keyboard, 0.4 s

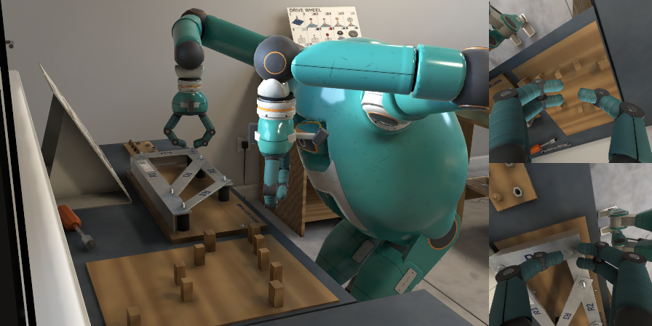R -135 440 1527, -1 100 0, 99 1 15, 18, tips 0 -18 129, 12 17 131, -12 15 130. L 51 367 947, 0 100 1, -15 1 -99, 19, tips 0 19 129, 12 -18 131, -12 -17 130. Base. Camera 504, 0 30 95, 100 -1 0

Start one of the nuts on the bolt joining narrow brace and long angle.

R> a49 f1 w38 q15 z2 index 0 -1 -1 L> x1
